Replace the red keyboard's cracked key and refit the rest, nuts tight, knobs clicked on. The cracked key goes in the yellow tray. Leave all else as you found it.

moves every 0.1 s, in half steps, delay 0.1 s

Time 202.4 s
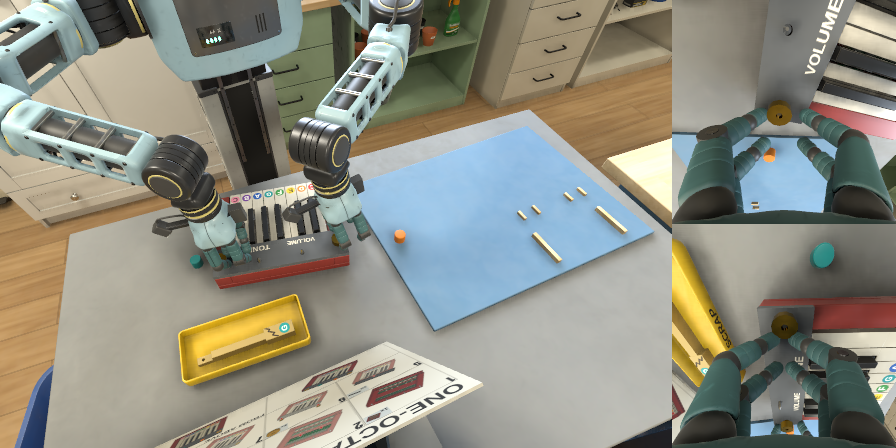C552 R448643343511599502483500599008t519489631i519512631m481509630r481491630e371570363 L498644355514599507458500591032t518524631i519476631m481477631r481523631e521580421

hold
Li500504499
hold
Ri500499500 L502494506
Rt500499500i500501500 L506486506
Rt500497500i500503500m500503500r500497500 L506478506
Rt500495500i500505500m500505500r500495500 L504474504i500505499
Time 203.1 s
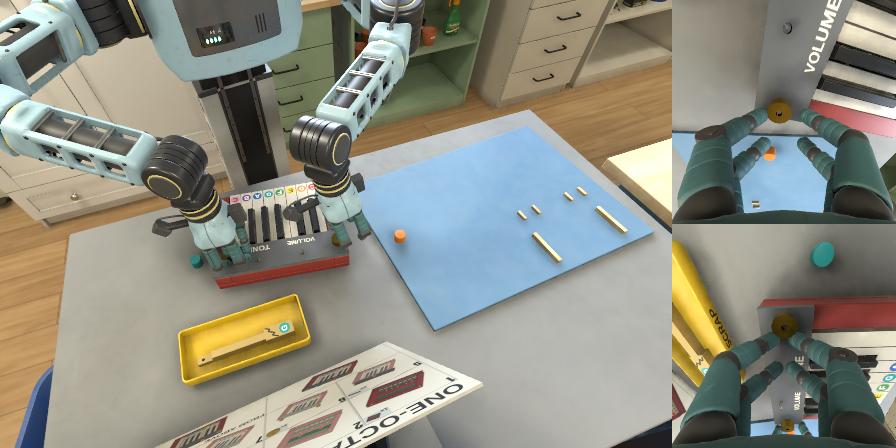C552 R448643343511599502483500599009t519488631i519513632m481509630r481491630e371570363 L499643355514599507458500591032t518524631i519476631m481477631r481523631e522580421

Rt500488500i500512499m500513500r500486500 L502474502
Rt500490500 L502478502i500501500
R498500502i500507499 L502484500i500497501
R492502502498496500500t500498500i500502500m500505500r500495500
R488502503
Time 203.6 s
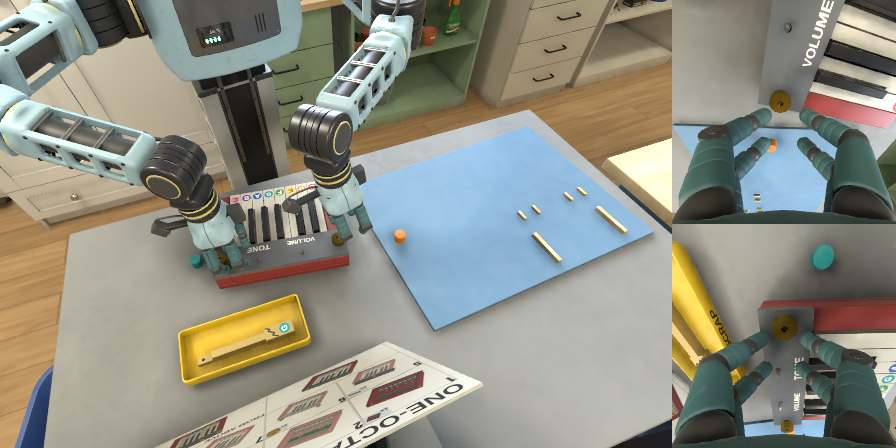C552 R448643343511599502483500599032t519476631i519524631m481522630r481478631e370570363 L499638355514599506458500591029t518524631i519479630m481477631r481523631e523578422

R486502503
R488500503
R490498502
R494498502
hold
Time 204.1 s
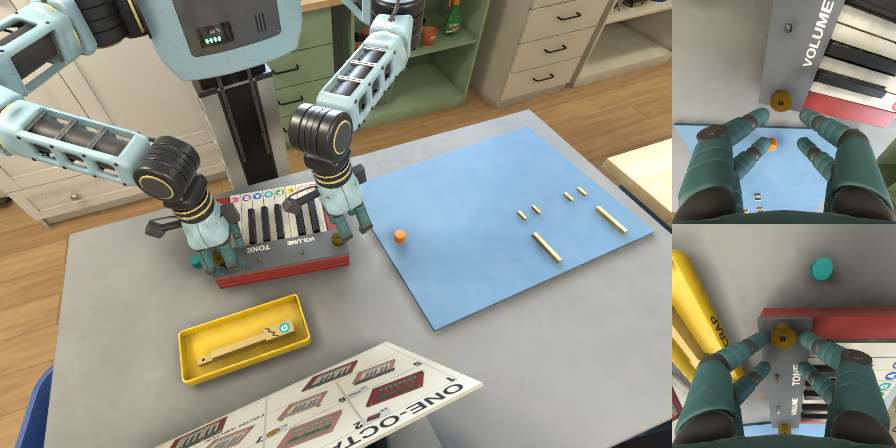C552 R445644343511599502481501598031t519476631i519524631m481523631r481477631e368571364 L499638355514599507458500591031t518524631i519477631m481477631r481523631e522578422

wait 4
L504498506
L506498506
hold
hold
hold
